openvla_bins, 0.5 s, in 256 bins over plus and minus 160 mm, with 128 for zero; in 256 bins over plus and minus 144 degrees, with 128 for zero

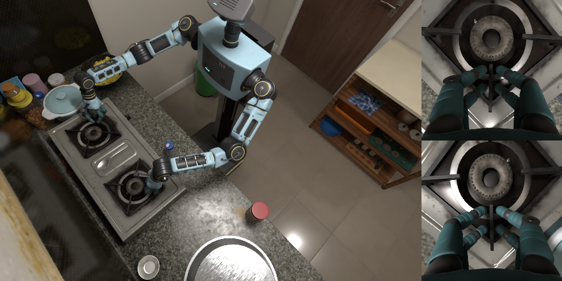R -586 -113 1215, -10 69 71, -99 -11 -3, 14, tips 19 -16 131, 19 15 131, -19 15 129, -19 -15 129. L -274 204 1082, -41 44 80, 0 -88 48, 14, tips 19 14 131, 19 -16 131, -19 -16 131, -19 13 130. Base. Camera 2038, 7 -45 -89

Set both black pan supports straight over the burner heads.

149 91 90 128 128 128 82 128 127 128 128 129 128 128 129 128 128 128 129 150 92 90 128 128 128 84 128 130 129 128 127 128 128 127 128 128 130 128 128 128 128
